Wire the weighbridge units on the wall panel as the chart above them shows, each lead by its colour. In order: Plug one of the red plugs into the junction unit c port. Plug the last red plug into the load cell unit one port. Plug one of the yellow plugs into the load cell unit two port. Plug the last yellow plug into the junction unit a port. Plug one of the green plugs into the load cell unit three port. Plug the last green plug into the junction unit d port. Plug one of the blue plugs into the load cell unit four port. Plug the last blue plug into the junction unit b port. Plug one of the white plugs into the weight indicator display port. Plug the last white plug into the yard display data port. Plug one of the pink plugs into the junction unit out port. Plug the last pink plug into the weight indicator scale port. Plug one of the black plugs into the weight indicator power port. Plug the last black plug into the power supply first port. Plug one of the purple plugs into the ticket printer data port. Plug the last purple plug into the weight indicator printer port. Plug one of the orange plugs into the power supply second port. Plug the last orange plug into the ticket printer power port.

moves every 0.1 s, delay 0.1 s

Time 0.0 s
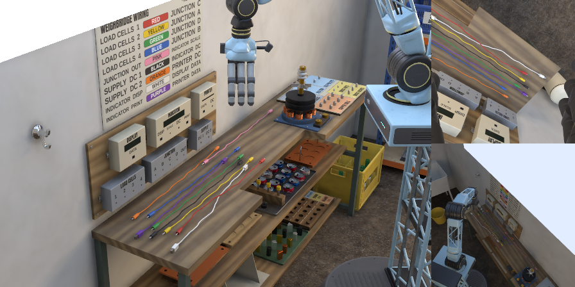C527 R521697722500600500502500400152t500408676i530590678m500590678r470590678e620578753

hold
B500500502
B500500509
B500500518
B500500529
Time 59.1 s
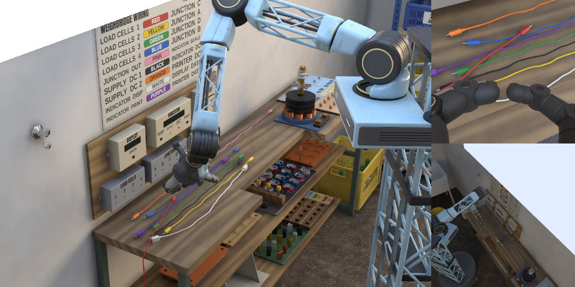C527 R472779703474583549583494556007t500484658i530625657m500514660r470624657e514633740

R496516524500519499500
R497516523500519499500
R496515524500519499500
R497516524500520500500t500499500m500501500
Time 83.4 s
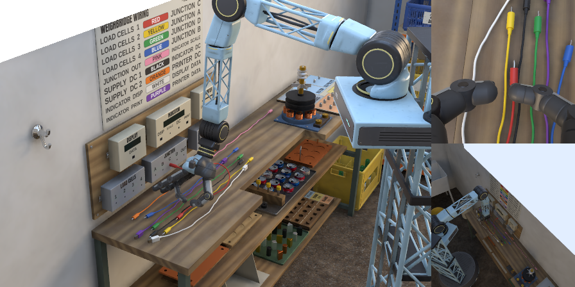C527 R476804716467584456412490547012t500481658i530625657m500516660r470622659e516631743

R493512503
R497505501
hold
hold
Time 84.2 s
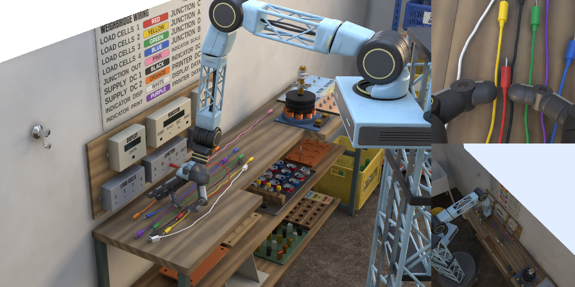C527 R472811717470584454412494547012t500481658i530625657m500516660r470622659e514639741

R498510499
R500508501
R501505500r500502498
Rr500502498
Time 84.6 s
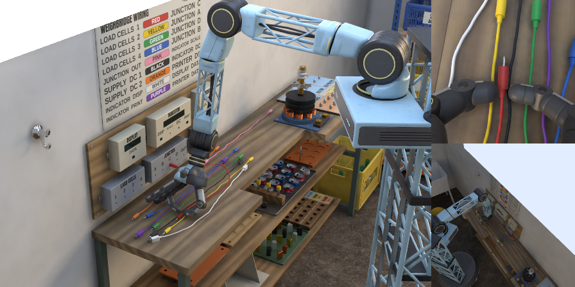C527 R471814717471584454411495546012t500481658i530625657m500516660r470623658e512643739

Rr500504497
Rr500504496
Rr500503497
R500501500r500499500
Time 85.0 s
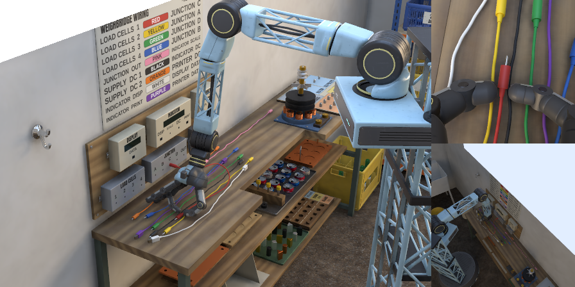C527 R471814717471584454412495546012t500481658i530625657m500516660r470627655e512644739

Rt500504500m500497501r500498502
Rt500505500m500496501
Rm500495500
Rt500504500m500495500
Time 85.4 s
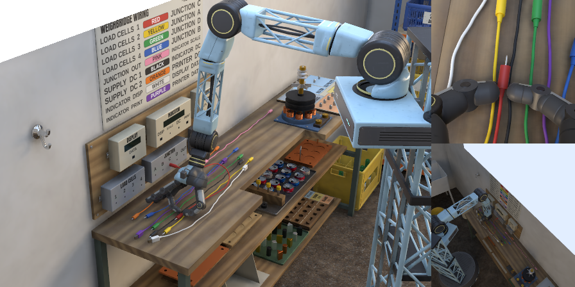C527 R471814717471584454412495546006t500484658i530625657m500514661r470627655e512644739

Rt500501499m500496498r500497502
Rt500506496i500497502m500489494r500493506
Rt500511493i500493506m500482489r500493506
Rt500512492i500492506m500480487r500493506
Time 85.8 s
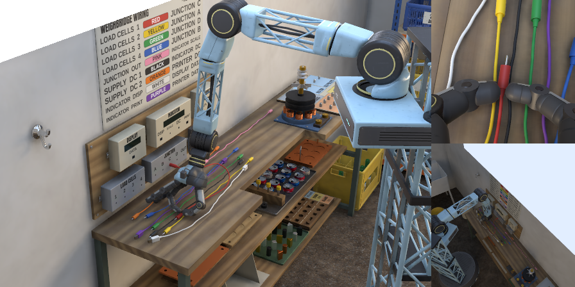C527 R471814717471584454412495546005t500485658i530623659m500513661r470626656e512644739

Ri500492506r500493506
Rt500513492i500492506r500493506
Ri500492505r500493506
Ri500492505r500493506
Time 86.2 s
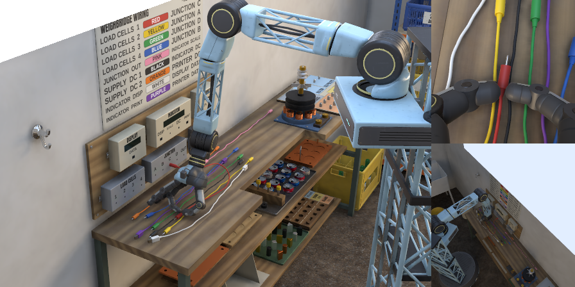C527 R471814717471584454412494547005t500485659i530613666m500513661r470624657e512644739

Ri500492505m500480487r500493506
R502500499t500514491i500492505m500478486
R503491498i500492505m500477485r500493506
R504481496499501498500t500515490i500492504r500492506e502480498
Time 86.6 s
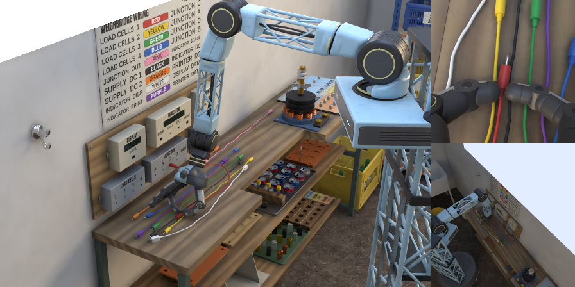C527 R471814717471584454412494547005t500485659i530603672m500513661r470623659e512643739

R501472494499504499500r500492506
R498471493500508500500t500512492i500495502m500481488r500492506
R494479491501513500500t500509494i500494502m500486492r500492505
R490489489501516500500t500508495i500496502m500488493r500492505e505487504
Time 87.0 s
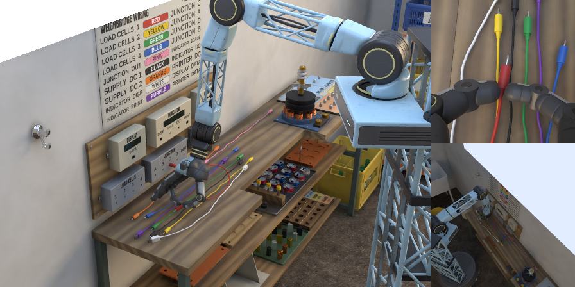C527 R471804715468584457416495553005t500485659i530596676m500513661r470612667e514634740

R488495487501518500500t500509494i500498501m500486492r500492505
R489496489502518500500r500492505e491493477
R488495489502518501500r500492505e484491459
R486495488503519501500t500510493i500501500m500483490r500492504e483492453
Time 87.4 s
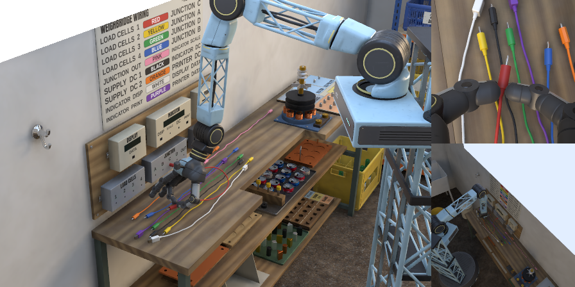C527 R467801711458585467431494572005t500485659i530593677m500513661r470603673e514629737

R486496488503520501500t500512493m500481489e484492450
R487495489503520501500t500513492m500479487e485494446
R487495488503520501500t500514490m500477485r500497501
R485495487503521501500t500515490
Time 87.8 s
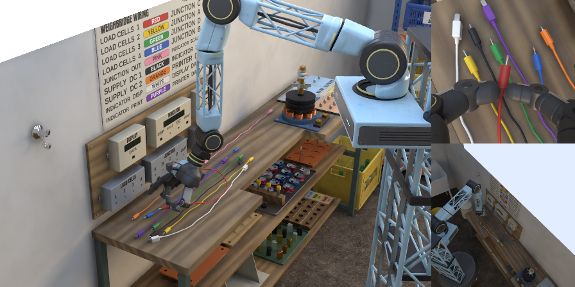C527 R461799706450585482453491588005t500485659i530594677m500512661r470596676e508626718

R485495487503521501500
R485495488503521501500
R485495487503520501500
R485495487503520501500
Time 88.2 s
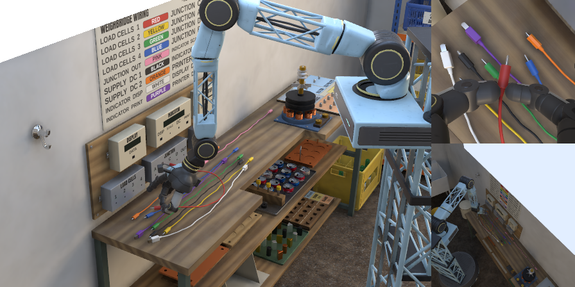C527 R455797701447585500481488597005t500485659i530594677m500512661r470594676e505625698

R485495487503520501500
R484495488503521501500e503503430
R484495488503521501500e506506426
R484495487504521501500e510509423
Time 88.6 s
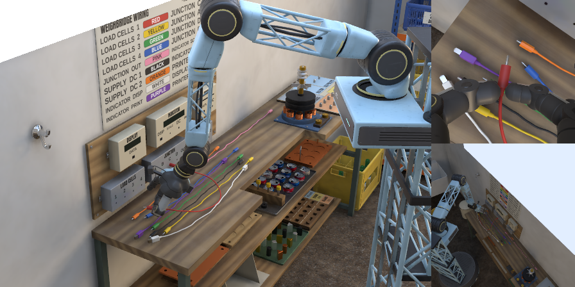C527 R449796697449584516509486599005t500485659i530594677m500512661r470594676e505625675

R485495488504519501500e513512426
R486495489503518501500
R486495491503516501500
R487496491503515500500
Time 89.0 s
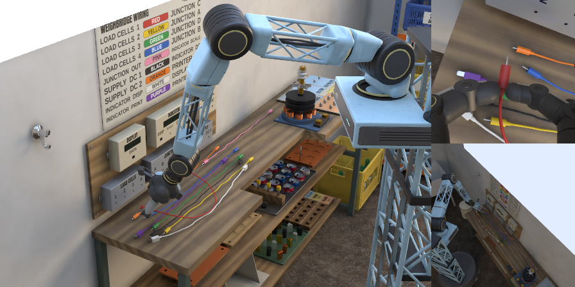C527 R444794693454583532534483593005t500485659i530594677m500512661r470594676e509628649

R488497493503513500500
R489497493502512501500
R483498498502510501500
R475500504502509501500
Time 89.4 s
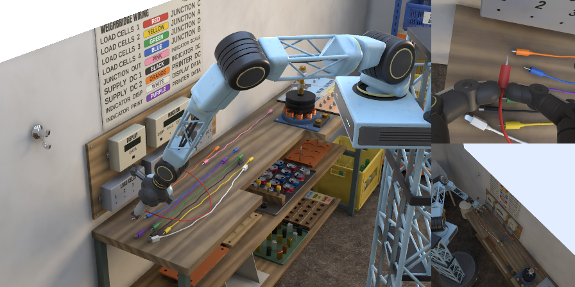C527 R440793690461582541550482585005t500485659i530594677m500512661r470594676e518640623

R473502509502506500500
R476503511
R484502510
R493502506t500514491m500479486
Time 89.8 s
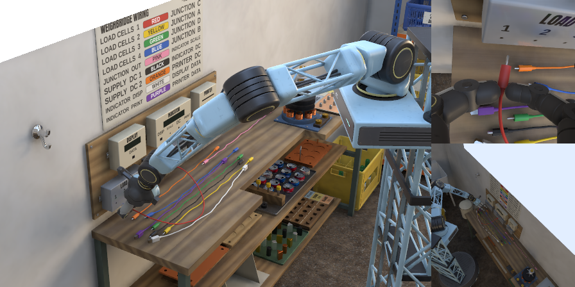C527 R430794693464582545556480580005t500485659i530594677m500512661r470594676e524658612

Rt500511493i500499500m500484490r500499501
R500500500500500501500t500508495i500498500m500488493r500498501
Ri500499500r500499500
hold
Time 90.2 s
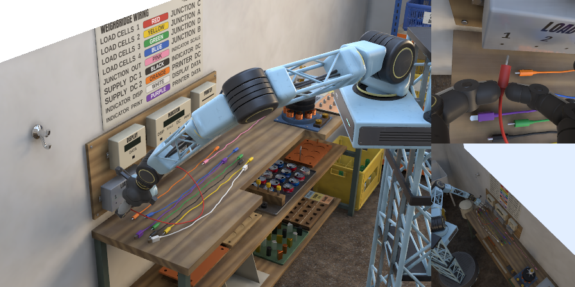C527 R429794694464582545556481580005t500485659i530592677m500512661r470593677e523659613

Ri500502499r500501499
hold
R499500500
R497500500
R495499499
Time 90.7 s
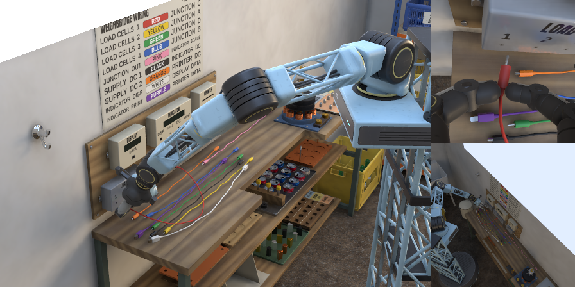C527 R429794694463582545556481580005t500485659i530594676m500512661r470594676e523659613

R495499499
R495499499e500506497
R495500500
R495499501
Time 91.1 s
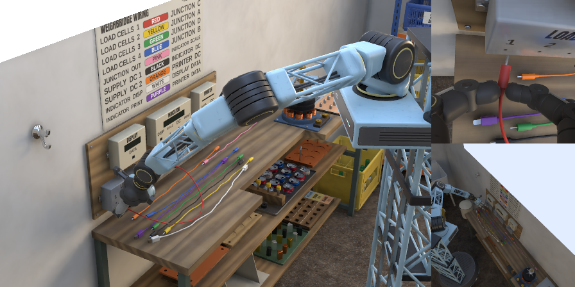C527 R427794693464582545556481581005t500485659i530594676m500512661r470594676e523661613

R495498502
R498499503
R500499503
R501499503
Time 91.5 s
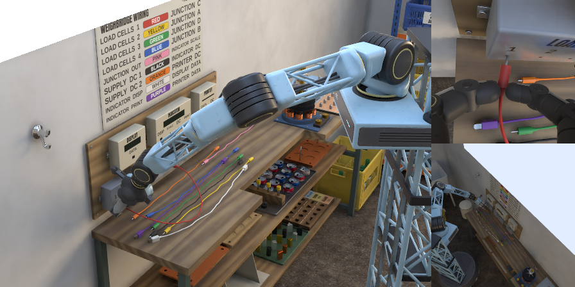C527 R425794694463582545556481580005t500485659i530594676m500512661r470594676e523662613

R502498504
R501498505
R499499504t500508496m500489494r500501500
R498500502t500508496m500489494
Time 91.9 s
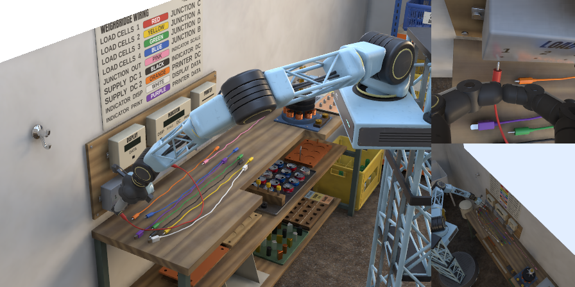C527 R426793696463582545556481580000t500488657i530594676m500507658r470594676e522661614

Rt500509495m500486492
Rt500511493m500484490
Rt500512493m500482489
hold
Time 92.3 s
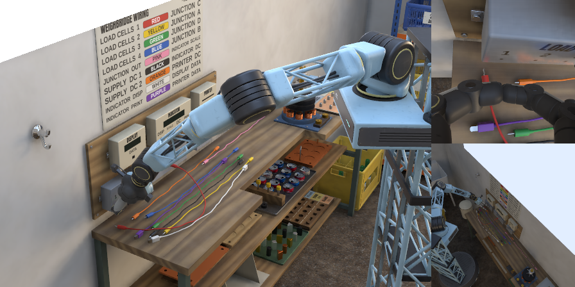C527 R425793696463582545556481580000t500489656i530594676m500506658r470595676e522661615

Rt500510494i500497501m500484490r500497501
Rt500506496i500491503m500489494r500491504e498495503
Rt500502498m500495497e495491507
Rt500498500i500491503m500501500r500491503
Rt500498500i500505499m500502501r500504498
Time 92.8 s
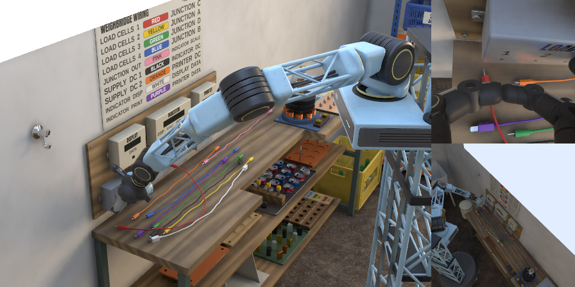C527 R425793696463581545556481581000t500489657i530588678m500507658r470588679e521659616

Rt500498500i500514495m500502501r500514494
Ri500518492r500519492
Rt500504498i500516492m500495497r500517492
Rt500509494i500509495m500486491r500509495
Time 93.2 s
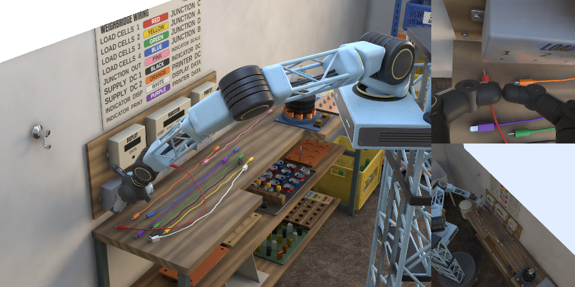C527 R425793696463581545556481580000t500486657i530600674m500509659r470600674e521659617

Rt500513492i500501500m500481487r500500499
Rt500509495i500491504m500487492r500492504
Rt500504498i500492504m500493496r500492504
R500500500t500499500i500491504m500499500r500491504
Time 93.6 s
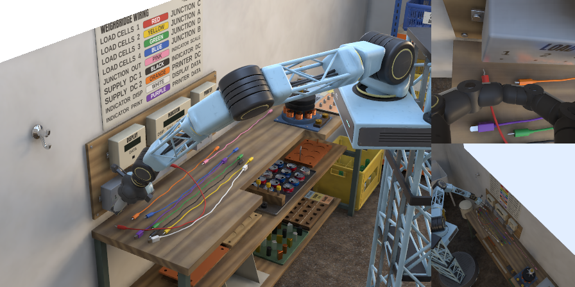C527 R425793696463581545556481580000t500489655i530600673m500506657r470601673e521659617

Rt500497501i500491504m500504502r500491504
Rt500497501i500499501r500499501
Ri500507497r500507497
R501500500t500503498i500514493m500495497r500513494
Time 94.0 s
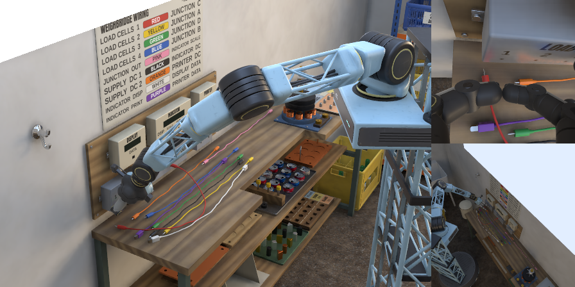C527 R425793696463581545556481580000t500486656i530594676m500509659r470595676e521659616

Rt500509495i500510495m500486491r500510495
Rt500499502i500524483m500502502r500524483
R500500500t500500502m500503503
Ri500516488
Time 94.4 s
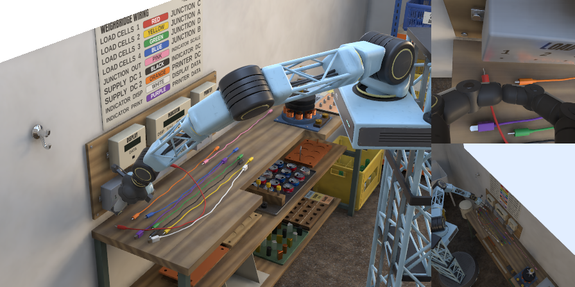C527 R425793696463581545556481580000t500487656i530614665m500508658r470614665e521659616

Rt500501501
Rt500501498i500500501m500496497r500500501
Rt500507495i500493506m500487492r500495504
Rt500512491m500480486r500493506
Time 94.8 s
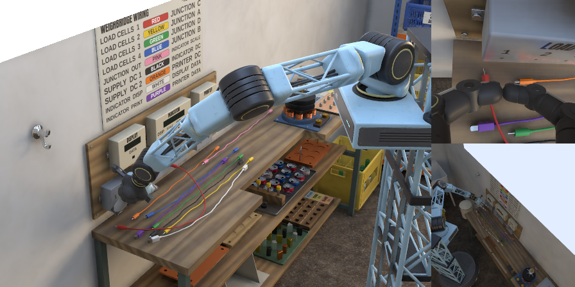C527 R425793696463581545556481580000t500488657i530624657m500508659r470624658e521659616

R500500500t500508495i500489508m500486491r500492506
Rt500504498i500488508m500493496r500492506
Rt500499500i500488508m500499499r500492506
Rt500496501i500496502m500504501r500492505
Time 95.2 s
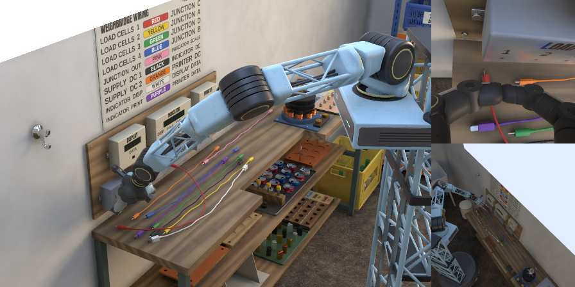C527 R425793696463581545556481580000t500488656i530605672m500506657r470614665e521659616

Ri500507496m500504501r500492505
Ri500512492r500492505
R503499498t500503498i500514491m500495497r500499501
R512498493t500509495m500486492r500500501
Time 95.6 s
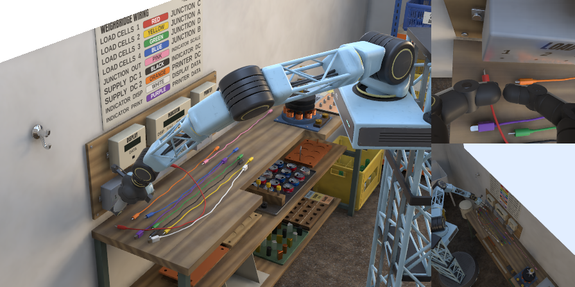C527 R425793696463581545556481580002t500485657i530606672m500510658r470605671e521659616

R517500490498499500500t500510495i500505496m500486492r500502499
R515508491496497501500t500502499i500505496m500497498r500506496
R509515496495495502500t500494501i500505496m500508502r500512491
R506518498494494502500t500493503i500516487m500510504r500515489
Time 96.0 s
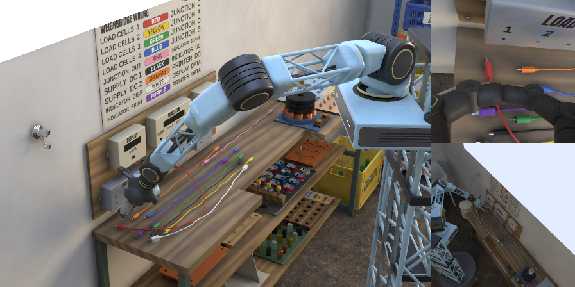C527 R431795692461582541554484582000t500488655i530611668m500507657r470609669e520652618

R500519498494494502500t500493502m500511503r500513489
R492523502495496502500t500492502i500510491m500510503
R488526506t500495501i500503497m500506501
R487524507m500503500
